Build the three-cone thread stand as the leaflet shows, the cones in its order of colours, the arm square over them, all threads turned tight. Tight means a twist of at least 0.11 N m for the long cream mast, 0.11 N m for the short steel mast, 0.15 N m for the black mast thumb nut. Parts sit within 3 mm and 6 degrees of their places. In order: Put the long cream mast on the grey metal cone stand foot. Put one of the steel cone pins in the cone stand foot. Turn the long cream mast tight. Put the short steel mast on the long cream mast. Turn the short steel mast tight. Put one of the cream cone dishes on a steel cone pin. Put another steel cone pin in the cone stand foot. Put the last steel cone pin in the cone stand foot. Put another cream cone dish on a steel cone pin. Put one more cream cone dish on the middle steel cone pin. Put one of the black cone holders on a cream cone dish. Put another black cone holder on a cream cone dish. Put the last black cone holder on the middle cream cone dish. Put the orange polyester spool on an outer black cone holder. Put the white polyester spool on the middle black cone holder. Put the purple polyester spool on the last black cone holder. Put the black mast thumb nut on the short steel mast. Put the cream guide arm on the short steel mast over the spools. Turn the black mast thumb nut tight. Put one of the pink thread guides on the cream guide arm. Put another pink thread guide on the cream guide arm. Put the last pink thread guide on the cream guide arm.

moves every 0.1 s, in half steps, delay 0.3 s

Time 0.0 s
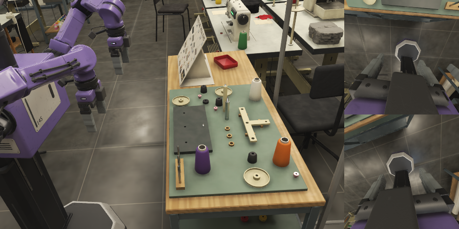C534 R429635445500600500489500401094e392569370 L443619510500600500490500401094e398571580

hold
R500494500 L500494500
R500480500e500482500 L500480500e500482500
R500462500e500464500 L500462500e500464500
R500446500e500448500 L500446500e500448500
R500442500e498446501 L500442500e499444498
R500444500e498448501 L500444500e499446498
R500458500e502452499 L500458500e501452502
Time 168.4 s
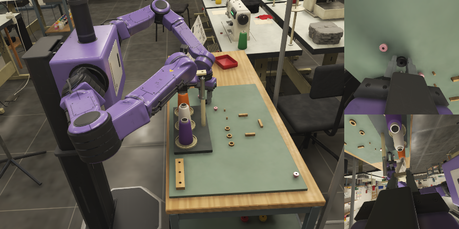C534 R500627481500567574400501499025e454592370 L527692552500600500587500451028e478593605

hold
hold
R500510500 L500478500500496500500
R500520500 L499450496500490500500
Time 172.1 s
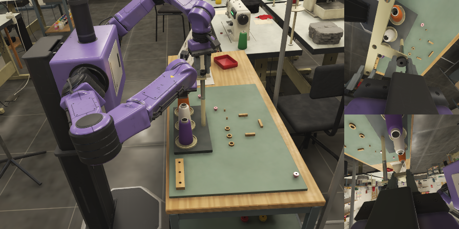C534 R500632481500567574400501499025e455593370 L520627502500600500596500528028e481564576

L500504500500594500500
L500504500500628500500
L502504499500634500500
L502504499500636500500
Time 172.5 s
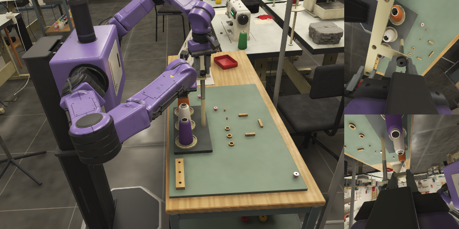C534 R500632481500567574400501499025e455593370 L520627502500600500599500514028e481564576

L502504499500638500500
L500504500500638500500
L502504499500636500500
L502504499500636500500
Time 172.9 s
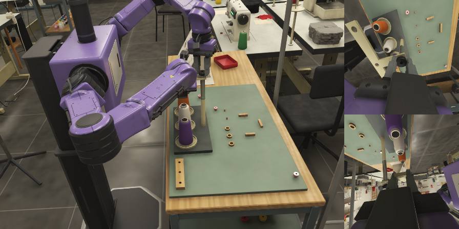C534 R500632481500567574400501499025e455593370 L520627502500600500578500438028e482565576

L502504499500630500500
L502504499500592500500
hold
hold
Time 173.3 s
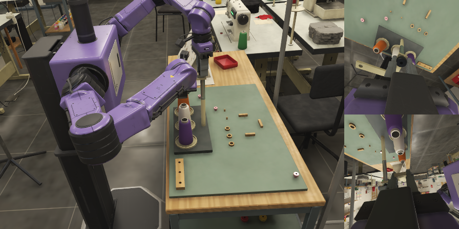C534 R500632481500567574400501499025e455593370 L520627502500600501506501400028e482565576

hold
hold
L500504500500456500511
L500504500500408500500
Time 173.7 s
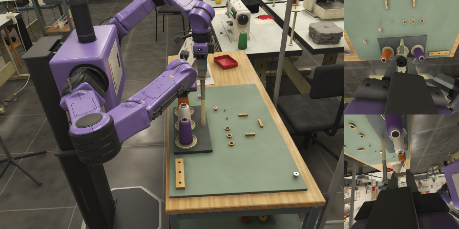C534 R500632481500567574400501499025e455593370 L520627502500600501477501403028e482565576

L502504499500374500500
L502500499499366498500
L500498500499364498500
L498498501499364498500
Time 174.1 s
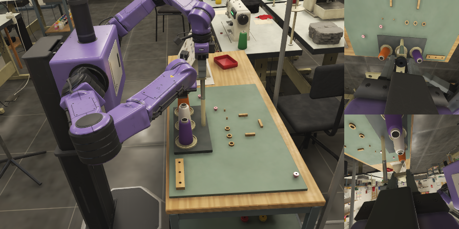C534 R500632481500567574400501499025e455593370 L520627502500600501510501400039e482565576

L498498501500364500500
L500500500500366500500
L500500500500364500500
L500500500500364500500
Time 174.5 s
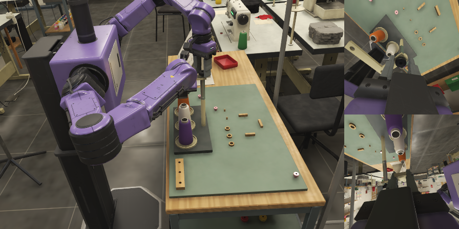C534 R500632481500567574400501499025e455593370 L520627502500600500580500440039e482565577

L500500500500364500500e496492498
L500498500500366500500
L500498500500366500500
L498500501500366500500
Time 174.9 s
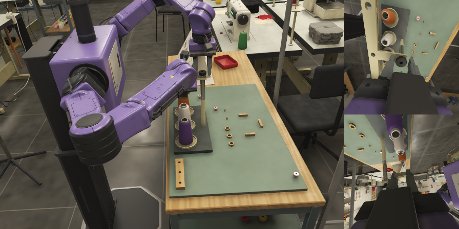C534 R500632481500567574400501499025e455593370 L520627502500600500595500530039e482565576

L500500500500364500500
L500500500500364500500
L500500500500364500500
L500500500500366500500
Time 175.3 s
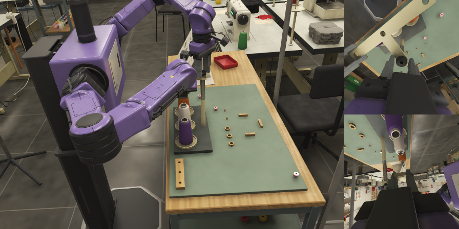C534 R500632481500567574400501499025e455592370 L520627502499600500552500586039e482564576

L500500500500366500500
L500498500500364500500
L498500501500364500500
L498500501500364500500
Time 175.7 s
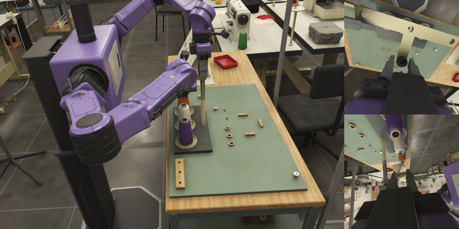C534 R500632481500567574400501499025e455592370 L520627502500600500462500592039e481564576

L498500501500366500500
L500498500500366500500
L500500500501364502500
L500500500501380502461
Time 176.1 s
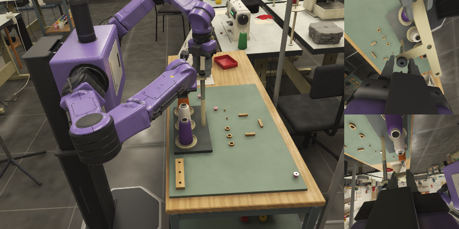C534 R500632481500567574400501499025e455592370 L520627502500600499410500543039e481563576

L500500500500456500500
L500500500500546500500
L500500500500610500500
L500500500500632500500
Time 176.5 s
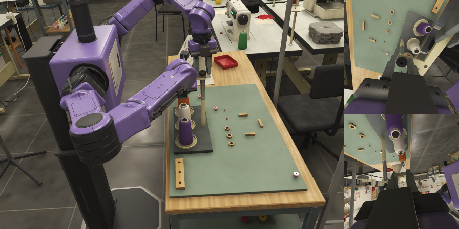C534 R500632481500567574400501499025e455592370 L520627502500600500406500467029e481563576

L500500500500636500500
L500500500500636500500
L501500502500636500500
L503500501500636500500
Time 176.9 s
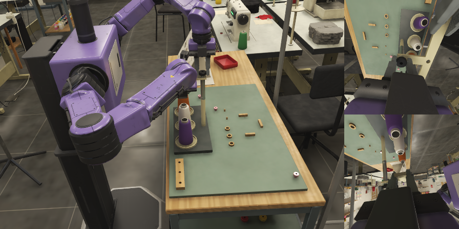C534 R500632481500567574400501499025e455592370 L520627502500600500407500537029e481564576

L503500501500636500500
L502500499500634500500
L502500499499634498500
R500500500500498500500 L502500499499634498500
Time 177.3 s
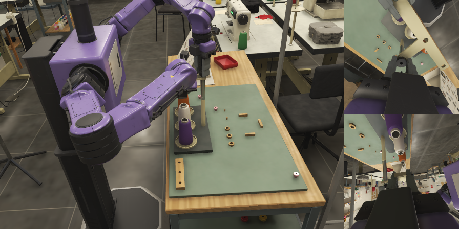C534 R500632481500567574400501499025e455592370 L520627502499600500456500590029e482564576

L502500499499636498500
L502500499500636500500
L502500499500636500500
L502500499499636498500
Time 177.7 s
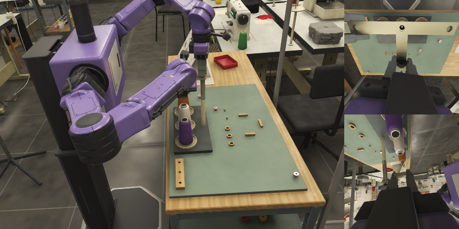C534 R500632481500567574400501499025e455592370 L520627502500600500546500589029e482565577

L502500499499636498500
L502500499499636498500
L502500499500636500500
L502500499500636500500
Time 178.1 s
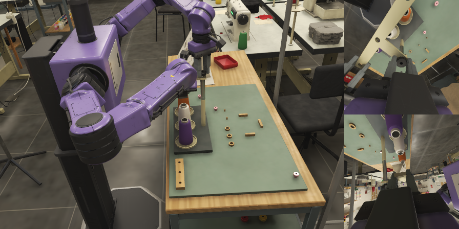C534 R500632481500567574400501498025e455592370 L520627502500600500597500525029e482565577

L501500497500634500500
L501500497499634498500
L501500497500636500500
L501500497500636500500
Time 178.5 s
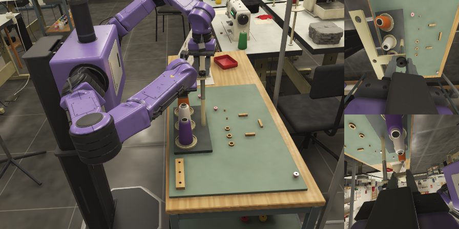C534 R500632481500567574400501498025e455592370 L520627502500600501589501454029e482566577

L501500497500636500500
L500500500498628501500
L500500500498588501500
L500500500500544500500
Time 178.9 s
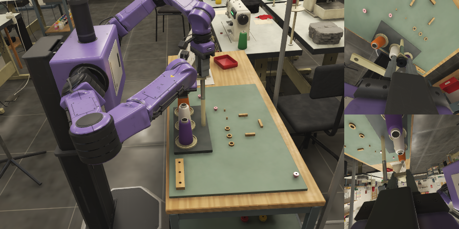C534 R500632481500567574400501498025e455592370 L520627502500600501526501403029e483566577

hold
hold
hold
L500500500500454500511
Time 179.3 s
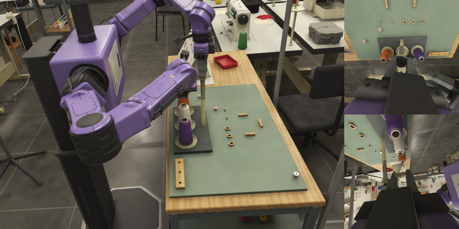C534 R500632481500567574400501498025e455592370 L520627502500600500477500403029e483566577

L500500500500408500500e497494499
L500500500500372500500
L500500500499366498500
L500500500499364498500
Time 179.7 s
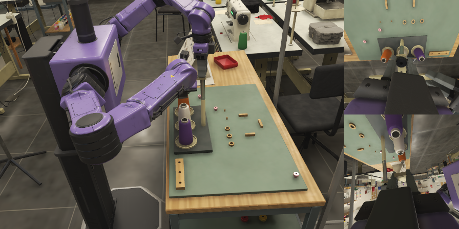C534 R500632481500567574400501498025e455592370 L520627502500600501490501400040e483566577

L500500500500364500500
L500498500500364500500
L500500500500366500500
L500500500500366500500
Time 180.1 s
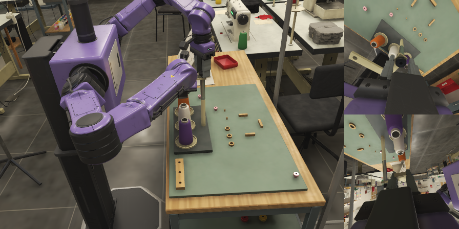C534 R500632481500567574400501498025e455592370 L520627502500600500566500425040e482565577

L498500501500366500500
L498500501500364500500
L500500500499364498500
L500500500499364498500e494494499
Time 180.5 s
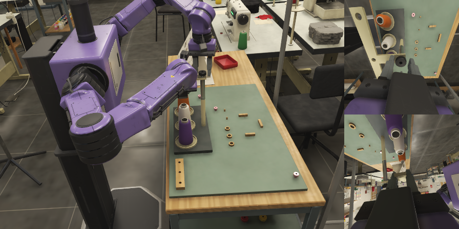C534 R500632481500567574400501498025e455592370 L520627502500600500600500509040e482565576

L500498500500366500500
L498498501500366500500
L500500500500364500500
L500500500500364500500
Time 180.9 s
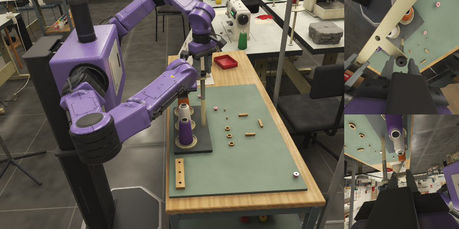C534 R500632481500567574400501498025e455593370 L520627502500600500568500573040e482564576

L500500500500364500500
L500500500500366500500
L500500500500366500500
L500500500500364500500
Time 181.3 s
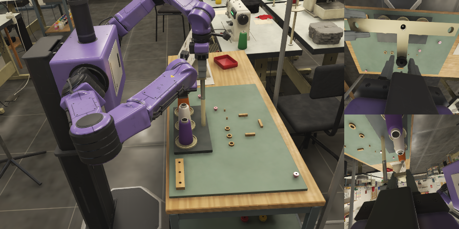C534 R500632481500567574400501498025e455593370 L520627502500600500491500600040e481564576

L500500500500364500500
L500500500500364500500
L500500500500366500500
L498500501500366500500
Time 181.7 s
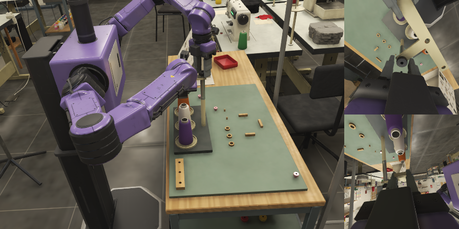C534 R500632481500567574400501498025e455593370 L520627502500600500420500561040e481564576

L498500501500380500461e495490496
L498500501500456500500
L500500500500546500500
R500500500 L502500499500610500500
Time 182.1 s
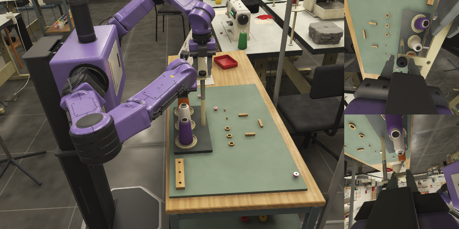C534 R500632481500567574400501498025e455593370 L520627502500600500402500483037e481563576

L502500499500632500500
L500500500500636500500
L500500500500636500500
L500500500500636500500
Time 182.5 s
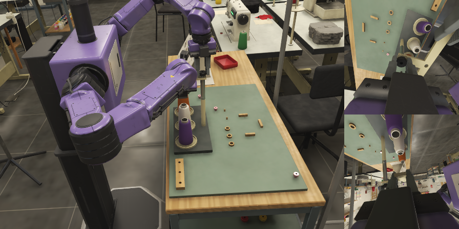C534 R500632481500567574400501499025e455592370 L520627502500600500400500507027e481563576

L502500499500634500500
L502500499500636500500
L502500499500636500500
L502500499500636500500
